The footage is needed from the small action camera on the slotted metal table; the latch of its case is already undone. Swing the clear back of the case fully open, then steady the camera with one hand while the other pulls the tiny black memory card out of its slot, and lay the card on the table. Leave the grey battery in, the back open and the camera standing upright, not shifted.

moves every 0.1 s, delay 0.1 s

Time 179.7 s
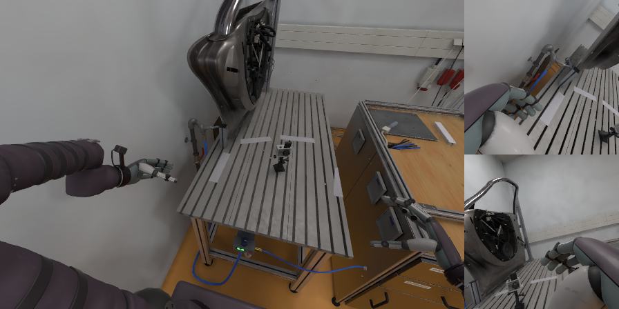C543 R602627316438545564548456576114t515476637i521609641m504609641r487610636l472611618e587542230 L446628363586547521540466415114t515524637i521391641m504391641r487390636l472389618e428540261

hold
Lm500502500
Li498500500m500520499r500512501l500503502
Li496500500m500552482r501549491l498528508
L500499499i495500500m502564459r502570464l501567494
Li496500500m503546445r503557438l505574459
R500499499 Lr502526453l506541441
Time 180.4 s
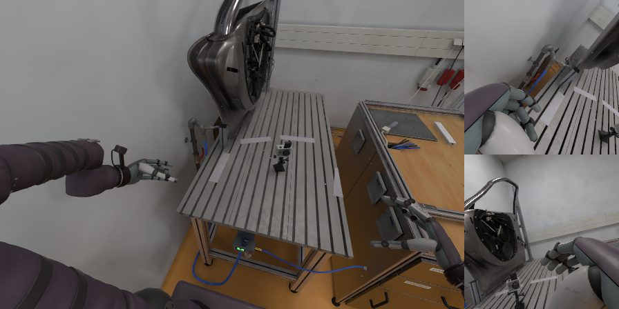C543 R602627316438545564548456576114t515476637i521609641m504609641r487610636l472611618e587542230 L446628363586547521540466415087t515525637i516391641m505455609r489456611l472445620e428540261

L500500500r502505475l504510458
Lm500501495r501500491l502499484
Ll501499494
hold
Ri501500500r500488501l500497502
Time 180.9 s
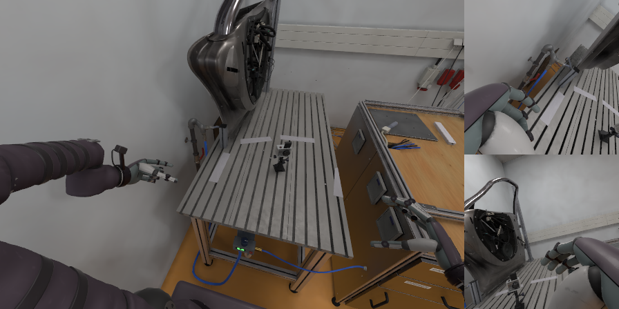C543 R602627316438545564548456576114t515476637i521609641m504609641r487610636l472611618e587542230 L446629363586547521540466415082t515525637i515391641m507465580r491468570l478469564e428540261

Ri502500500m501500500r501451491l498472508
Ri502500500m502500500r502430464l501433494
Rm502500500r503443438l505426459
Ri501500500r502474453l506459441
Rl504490458
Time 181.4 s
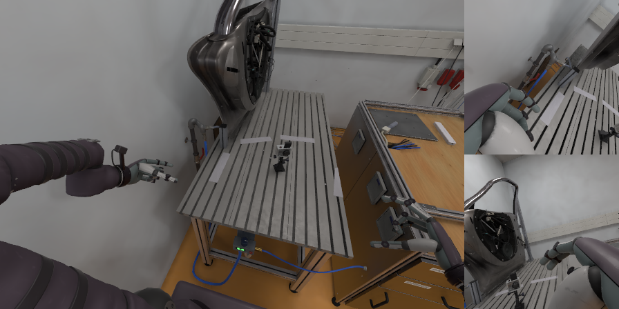C543 R602627316438545564548456576114t515475637i523609641m506609641r490533585l475531594e587542230 L446629363586547521539466415082t515525637i515391641m507465580r491468570l478468563e428540261

Rr501500492l502501484
Rr500501494l501501494 Lt500499500i500501500
L501500501501500500500t500489502i500512500
L504500502502501501500t500486502i500512500
L510501506504502503500t500485502i500512500
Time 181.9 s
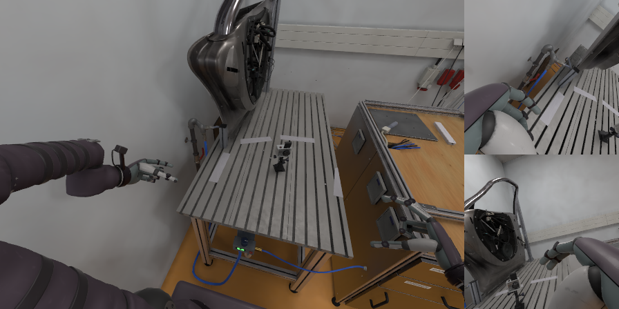C543 R602627316438545564548456576114t515475637i524609641m506609641r491532571l478532563e587542230 L446629364586547521539466415073t515519638i515399641m507465580r491468570l478468563e428540261

L516502510506503504500i500512500
L524504515509505506500i500511500
L530505519512506507500i500505500
L536506524515507508500t500496498i500503500
L542507527517508509500t500498500i500507499l500500499
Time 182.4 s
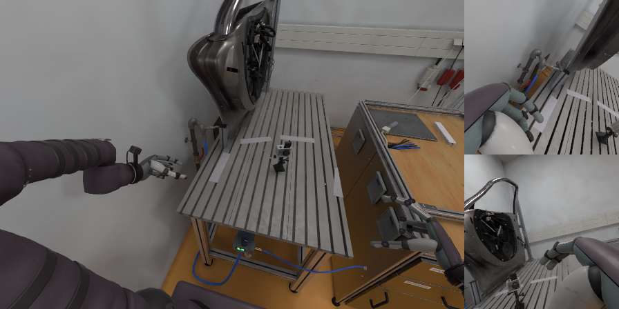C543 R602627316438545564548456576114t515475637i524609641m506609641r491532571l478532563e587542230 L455630369584551521536478409053t515507640i515413641m507465580r491468570l478468563e427540264

L545508529518509510500t500488501i501517498m500500497r500499497l500500497
L547508530519509511500t500497500i500503500m500501500r500499500l500500499
L547508531520509511500t500490500i500506500m500500498r500499498l500500498
L548508531520509511500t500504499i500489501m500500502r500500502l500500502
L547509531520509511500
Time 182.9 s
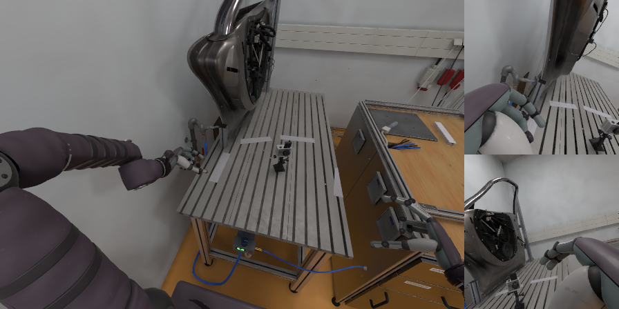C543 R602627316438545564548456576114t515475637i524609641m506609641r491532571l478532563e587542230 L473634381579557524525507403036t515496640i515424640m507465578r491467568l478468561e427542278

L548508531520509511500
L547508531520509511500
L547508531520509511500
L548508530520510511500
L548508530520510511500
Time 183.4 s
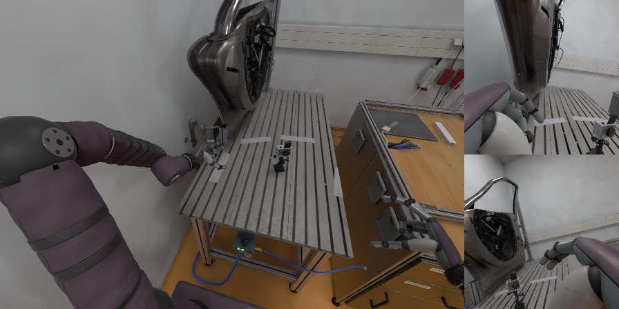C543 R602627316438545564548456576114t515475637i524609641m506609641r491532571l478532563e587542230 L491638394573562530509535407047t515502640i515414640m507465580r491467570l478468563e430547297

L548508529520510511500
L548509529520509511500
L548509529520509511500
L548509530520509511500
L547509530519509511500
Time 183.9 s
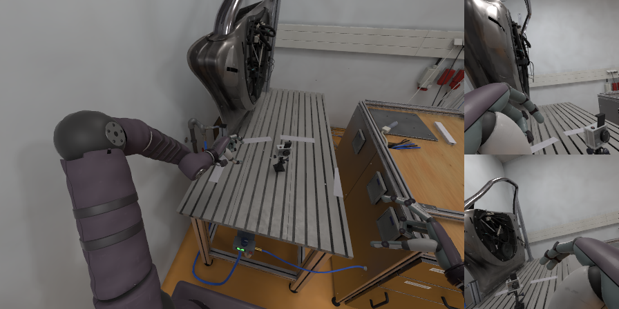C543 R602627316438545564548456576114t515475637i524609641m506609641r491532571l478532563e587542230 L511642406567564537489558420047t515502640i515414640m507465580r491467570l478468563e439555314

L547509529519510511500
L547509529519510510500
L547509529520510510500
L546510529519509510500
L544512527518508510500
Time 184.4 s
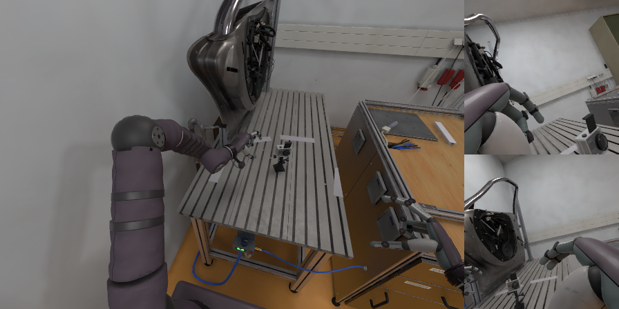C543 R602627315438545564548456576114t515475637i524609641m506609641r491532571l478532563e587542230 L529646419564563545469574440047t515502640i515414640m507465580r491467570l478468563e450565327

L542515525515507509500
L538519522513506507500
L534521519510504505500
L528523516507503503500
L522522512
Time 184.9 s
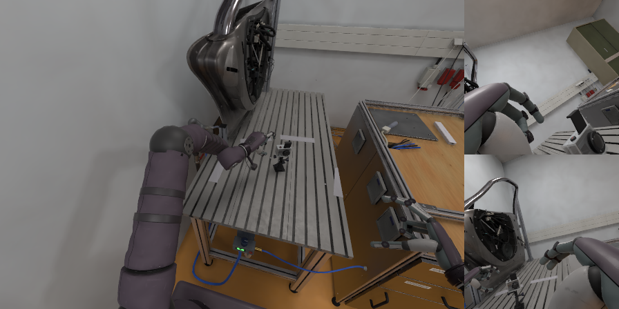C543 R602627315438545564548456576114t515475637i524609641m506609641r491532571l478532563e587542229 L545653429561561551456579458047t515502640i515414640m507465580r491467570l478468563e463577337

L517520508502501501500
L512516505
L509512503
L505508502
hold
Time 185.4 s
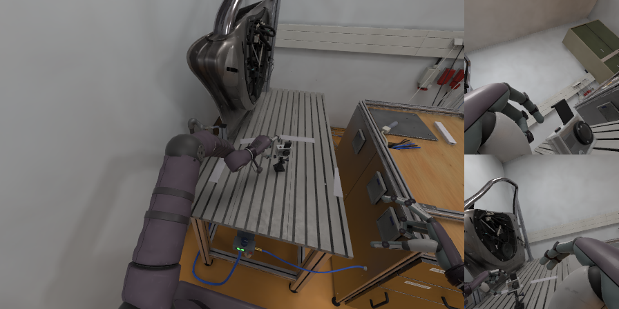C543 R602627315438545564548456576114t515475637i524609641m506609641r491532571l478532563e586542229 L552660432561560551454580461047t515502640i515414640m507465580r491467570l478468563e468586341

hold
hold
hold
hold
hold
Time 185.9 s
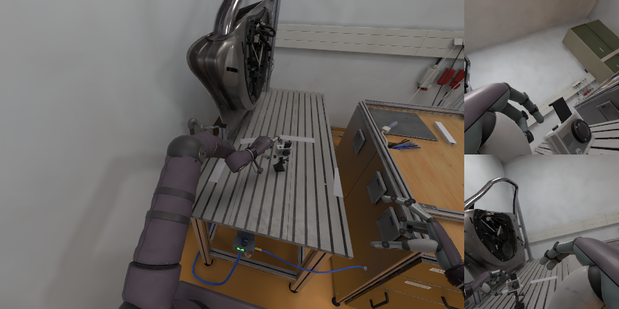C543 R602627315438545564548456576114t515475637i524609641m506609641r491532571l478532563e587542229 L552661433561560552454580461047t515502640i515414640m507465580r491467570l478468563e469587341

L498498499
hold
hold
hold
R499500500t500501501i500499500m500499500
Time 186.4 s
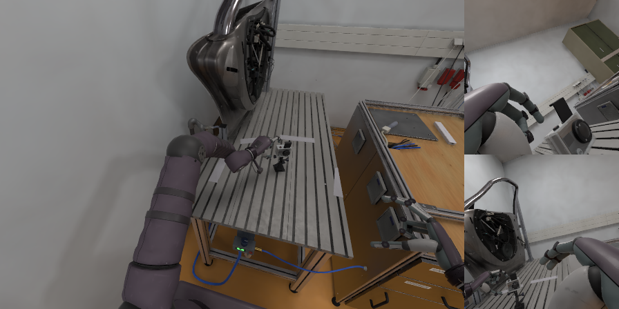C543 R602627315438545564548456576114t515475637i524609641m506609641r491532571l478532563e587542229 L552661433561560552454580461047t515502640i515414640m507465580r491467570l478468563e469587341

R498500503501499498500t500511502i500488500m500488500 L500505500
R496501506502498496500 L501510500
R494503513504497492500t500508501i500490500m500490500 L501515501
R492505519505495489500i500501500m501500500 L500514500
R490507526507493485500t500507501i500498500m500498500r500500499l500500499 L499511500
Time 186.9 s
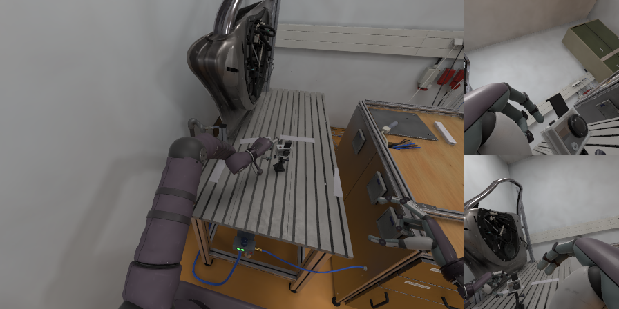C543 R601628319439547564542451576095t515487640i524597641m506597641r491532571l478532563e589543231 L552665433561560552454580461047t515502640i515414640m507465580r491467570l478468563e470590342

R488507530508492482500t500501500i500501500m500499500 L499507500
R486508533509491481500t500504501i500497500m500497500 L499502503
R486508534509492480500t500498500i500499500m500499500 L498500506
R486509535509491480500r500500501 L498500510
R486509535509491480500t500498499 L497500513i499501500
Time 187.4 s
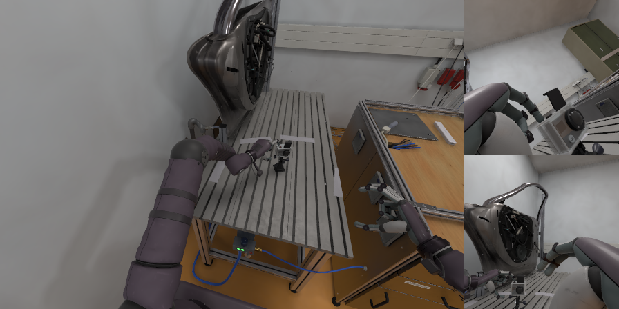C543 R596632332445555563518435573091t515489640i524596641m506595641r491532570l478532562e596547238 L552667435561560552454580461048t515502640i515413640m507465580r491467570l478468563e470593343

R486509535509491480500 L498501514i499502500
R485509534510491480500 L498501514
R485509534510491480500 L498498510i500503500
R485509534510491480500 L498495506
R486509534509491480500 L499493497
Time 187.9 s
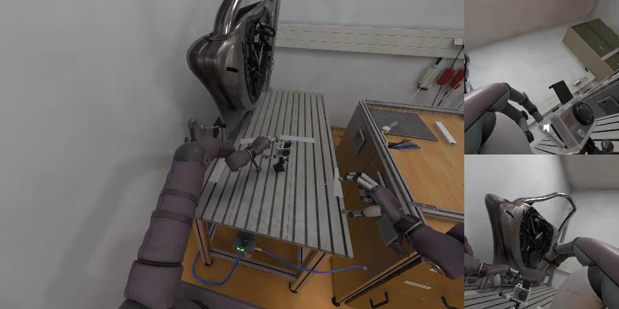C543 R591637346453561564489424565092t515489639i524596641m506595641r491532571l478532562e603552247 L552667440561560551454580461047t515502640i514414640m507465580r491467570l478468563e471596344

R486509534509491480500 L500494490
R486509534509492480500 L501498485i501500500
R485509534509492480500 L501503486i501499500
R485509534510491480500 L500505495i500499500
R486509534510491479500 L498506505
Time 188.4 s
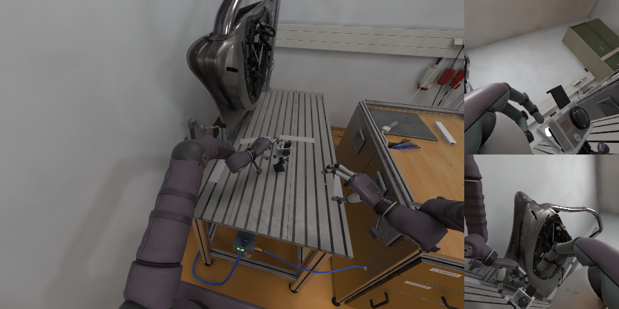C543 R586641360462565566461424552092t515489639i524596641m506595641r491532571l478532562e606557256 L552667436561560552454580461047t515502640i515415640m507465580r491467570l478468563e470593343

R486510534509491479500 L497507514
R485509534509491480500 L497508520
R485510534509491480500 L497510521
R486510533509491480500 L497513521
R486510533509491480500 L497516518
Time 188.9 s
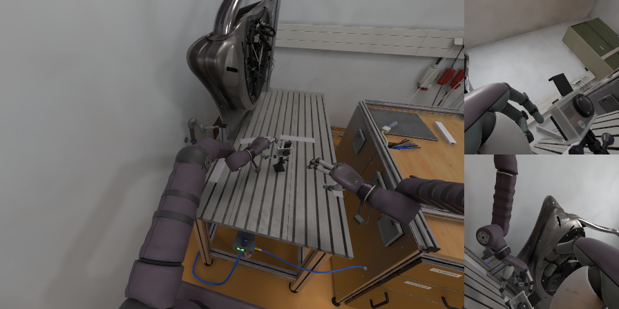C543 R582645373471565570437432537092t515489639i524596641m506595641r491532571l478532562e607561264 L551670442561560551454580461047t515502640i515415640m507465580r491467570l478468563e471599345

R486510533509492480500 L497518515
R486510534510492480500 L498517512
R486510534510491480500 L498516508
R486510534510491480500 L499512505
R486510533509491480500 L499508502
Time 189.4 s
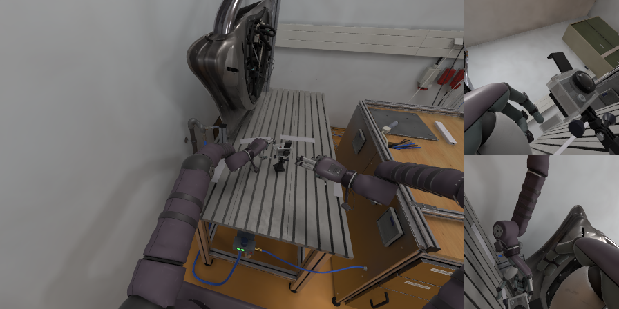C543 R580649389480562576415450518092t515489639i524596641m506595641r491532571l478532562e608566278 L553676448561560552454580460047t515502640i515415640m507465580r491467570l478468563e476609347

R486510533509491480500 L499500501
R486511534509492480500 L499494499
R486512535509492481500e491519528 L499485499
R486514536508492482500e494523527 L499478498
R487516537508493483500e495526528 L499473498500501502500
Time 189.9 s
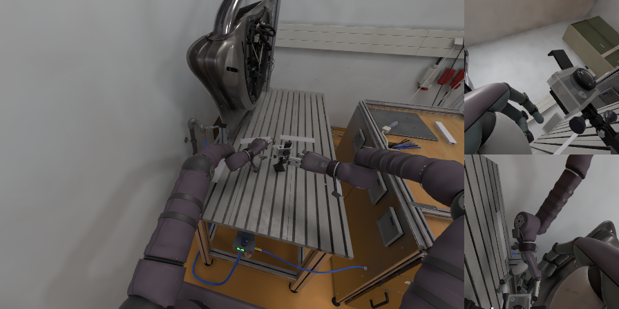C543 R575653402486557581404471504092t515489639i524596641m506595641r491532571l478532562e605570286 L553675448561560552454580461047t515502640i515415640m507465580r491467570l478468563e476609347

R487517539507494484500e492528530 L500471498500502504500t500498498i500505492
R487518539507494485500 L502472497500504508500t500491491i500512482
R488519539506495487500 L504476497501505511500t500488483i500511485
R489517536505495489500 L506478497501507514500i500510492
R491516533504496491500 L506481496501508516500t500490491i501511498
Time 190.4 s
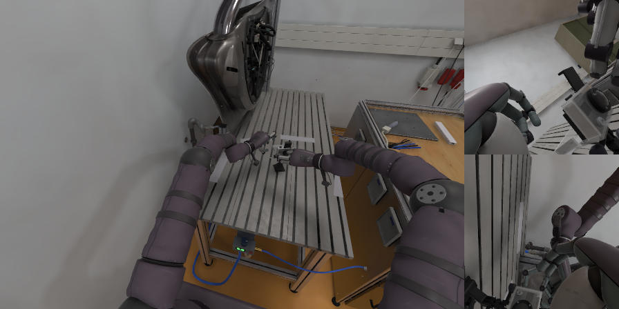C542 R566657416490552585401492494092t515489639i524596641m506595641r491532571l478532562e596578296 L550662446558565549446576464029t516491626i515428624m507465580r491467570l478468563e472596343

R493513528503497493500 L507483496500509517500t500489498i501513500
R495511523 L507484495500509517500t501488499i502512500
R496508520 L508484496500508517500t501491500i501505500
R497507517 L508483495501508518500i500504500
R497505513 L508483495501508518500t500497500
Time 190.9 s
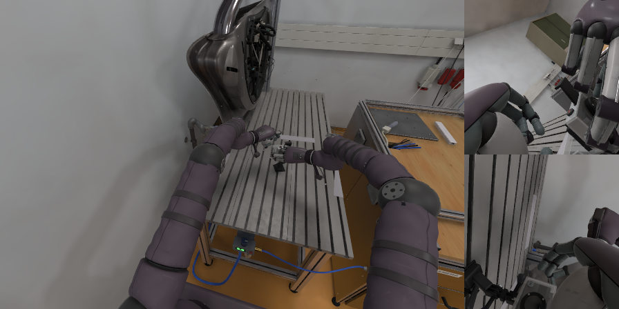C542 R564662427491551586401500490092t515489639i524596641m506595641r491532571l478532562e590587305 L552656444547577543426561472006t516475622i517443623m507465580r491467570l478468563e480590339

R499504510 L507484495501508517500t499503500i500503499
L505489496500506513500t500497498i502509495m500500497r500500497l500500498e513504497
Lt500499500i500502499m500499500r500501500l500500499e501503501
R499499500 Lt501494498i501505498m500499499r500500498l500500498e491502505
Lt500498501i499496502m500500502r500500501l500500501e486501506
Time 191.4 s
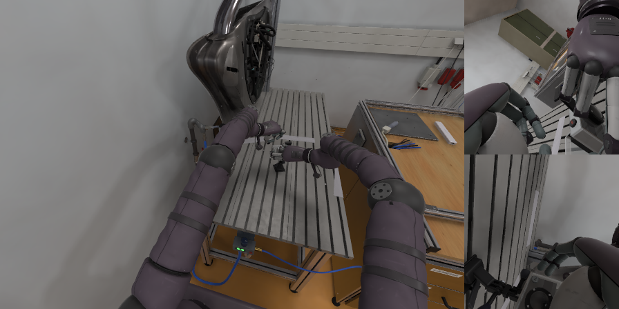C543 R568667432491550586401500489092t515489639i524596641m506595641r491532571l478532562e592594310 L558656445535584540414546479000t516472621i517448621m507465578r491468569l478468561e491592338

Lr500500501e485502506
L499499499e484503506
Le484503506
Le485503505
Le485504506
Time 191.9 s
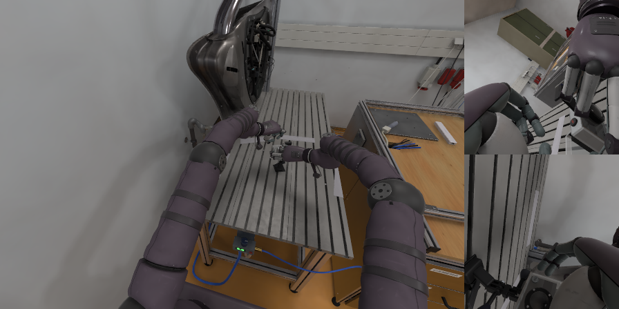C543 R568667432491550586401500489092t515489639i524596641m506595641r491532571l478532562e592594310 L558656445535584540414546479000t516470622i517445623m507465580r491468570l478468563e485591340

Le485505506
Le485505505
Le486506505
Le486506505
Le486507505
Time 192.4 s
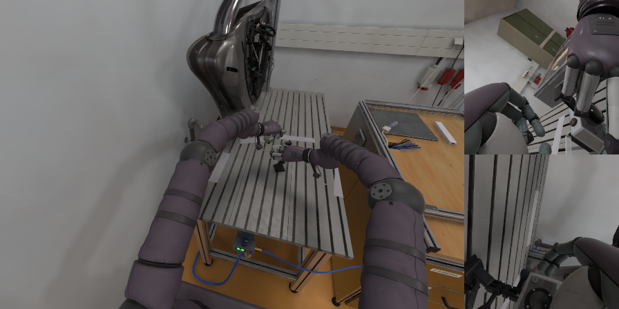C543 R568667432491550586401500489092t515489639i524596641m506595641r491532571l478532562e592594310 L558656445535585540414546478000t516470622i517445623m507465580r491468570l478468563e479592341

Le486507505
Le486508505
Le487509505
Le487509504
Le487510504
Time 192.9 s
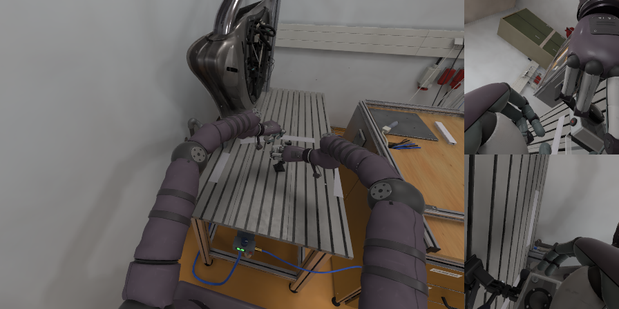C543 R568667432491550586401500489092t515489639i524596641m506595641r491532571l478532562e592594310 L558656445535585540414546478000t516470622i517445623m507465580r491468570l478468563e471594344

Le488510504
Le488511504
Rt500510500i500492500m500492500 L501497498501501501500
R500499500t500513500i500489500m500488500 L503493497501503506500e506502501
Ri500489500m500489500 L506489497501506511500
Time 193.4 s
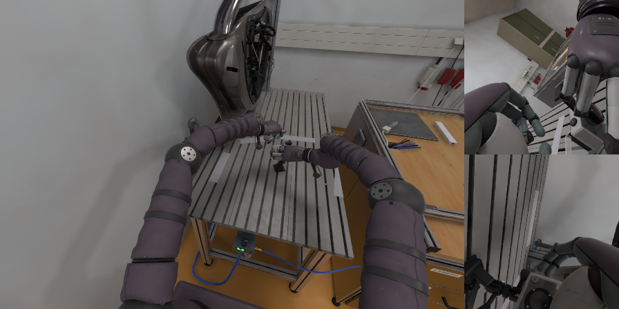C542 R564664431491550586400500490081t515495640i524591641m506591641r491532571l478532562e587591308 L554652443535585540413546480000t516470622i517445623m507465580r491468570l478468563e462593344

Rt500506501i500497500m500497500r500500499 L508488495500507514500
Rt500515500i499493499m500494498r500500496l500501497 L508491494499508515500
L507496493496507514500
Rt500514499m500493498r500500496l500501497 L506501493494506512500
Rt501511500m500493499r500501496l500501497 L505507492492504509500
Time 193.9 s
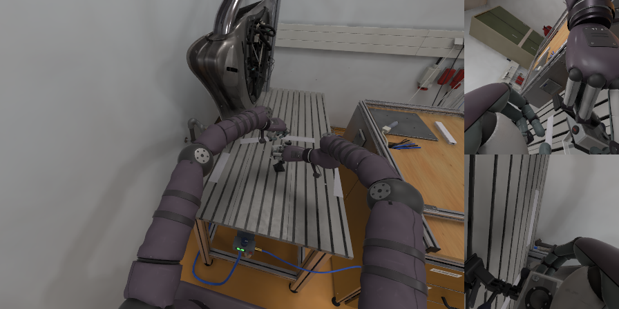C543 R568667433491550586401500489065t515503640i523584640m506584640r491532566l478533559e592594310 L561653443522591535405527488000t516470622i517445623m507465580r491468570l478468563e479597343

Rt501510500i500495500m500494500 L504511492492502506500
Rt501508500i500496500m500495500r500501497l500501497 L502511492493501504500
Rt500507500i500497500m500497500r500501497l500501497 L501508494495501502500
Rt500505500i500498500r500501497 L500505495
Rr500501497l500501497 L500502497498500501500
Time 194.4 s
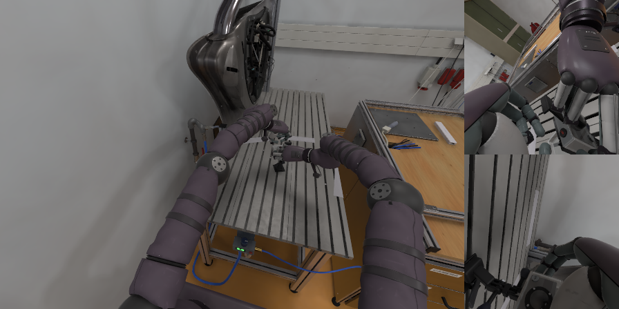C543 R568667433491550586401500489066t515503640i524584641m506584641r491534561l478535554e592594310 L562657441517595526403521488000t516470622i517445623m507465580r491468570l478468563e489604342

Rt500504500m500498499r500501497l499501498 L499500497
Ri500498500r500502498
Rr500501500 L499499497500500500500
Rt500507500i500496500m500495500
L499499497
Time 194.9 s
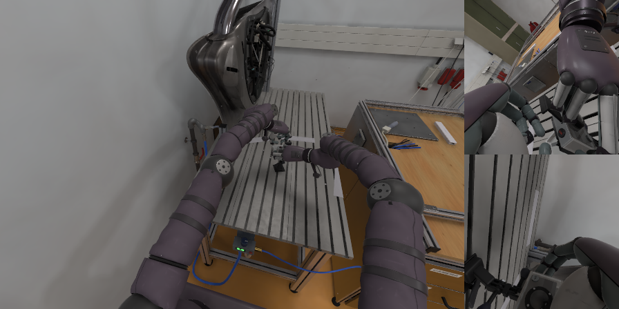C543 R568667433491550586401500489067t515502640i524584641m506584640r491536558l477535552e592594310 L562657440516595525403520488000t516470622i517445623m507465580r491468570l478468563e491605342

hold
R499498498
Rt500506500m500496499
Rt501505500i500497500l501499501
Rm500497500r500499501
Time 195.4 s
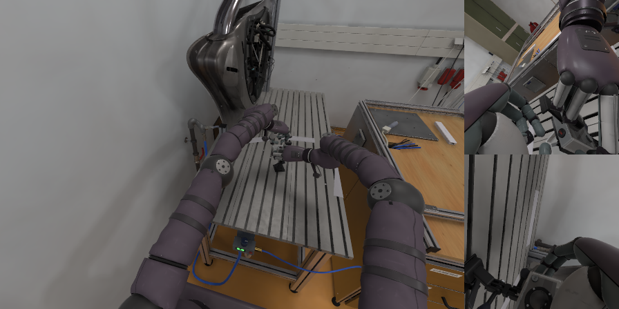C543 R568667432491550586401500489066t515502640i524583641m506583640r491536559l477535553e592594310 L562657440517595525403520488000t516470622i517445623m507465580r491468570l478468563e490605342

Rt500505500i500498500r500499502l500499502
Rm500498500
Rt500504500r500500502l500499502
Rr500499502 L499500497
R499499499i500499499 L499502496
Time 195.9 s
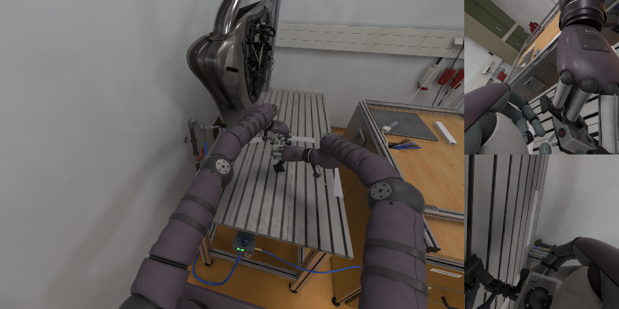C543 R568667432491550586401500489067t516502640i524583641m507583641r491535561l477534555e592594310 L562657440517595525403520488000t516470622i517445623m507465580r491468570l478468563e490605342

R499500499r500499501l500500501 L499504496
Rr500500501 L498506495
R499500498i500498500 L498506495
R499501498t500505500 L498507495
L499505496
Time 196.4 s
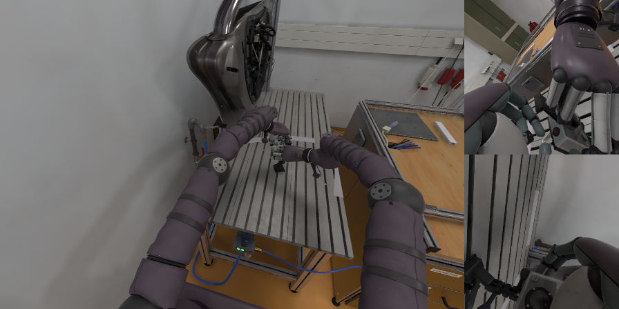C543 R568667432491550586401500489067t515502640i524584640m506583641r491534563l477534556e592594310 L562660440516595525403520488000t516470622i517445623m507465580r491468570l478468563e488604343

Rr500500499 L499504497
hold
hold
L499500498
hold
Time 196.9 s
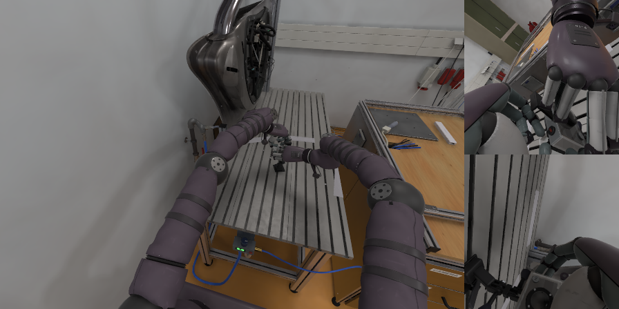C543 R568667432491550586401500489067t514502640i524584640m506583641r491534562l477534556e592594310 L562661439517595525403520488000t516470622i517445623m507465580r491468570l478468563e487604343

hold
Rt503504500
hold
hold
L500499497
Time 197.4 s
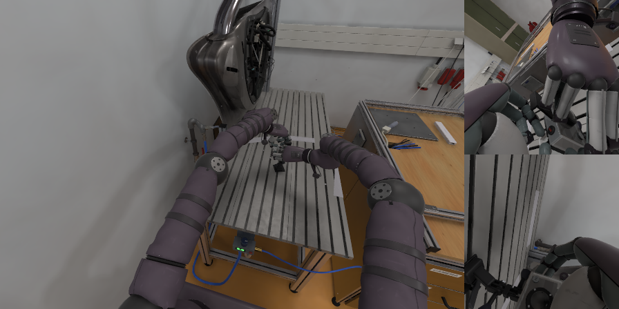C543 R568667432491550586401500489067t515502640i524583640m506583641r491534562l477534556e592594310 L562661439517595525403520488000t516470622i517445623m507465580r491468570l478468563e487604343

L500499496
hold
hold
hold
hold
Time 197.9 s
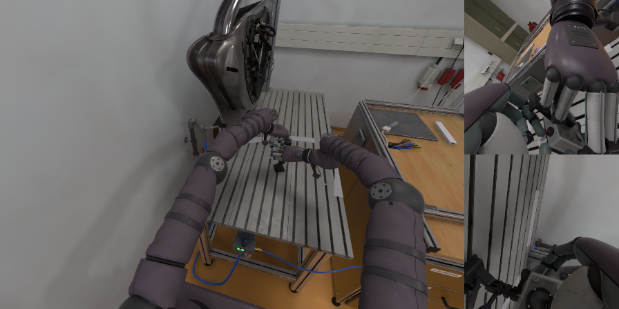C543 R568667432491550586401500489067t515502640i524583640m506583641r491534562l477534556e592594310 L562661439517595525403520488000t516470622i517445623m507465580r491468570l478468563e486603343

L498500499
L498501500
L498502500
L499503499
hold
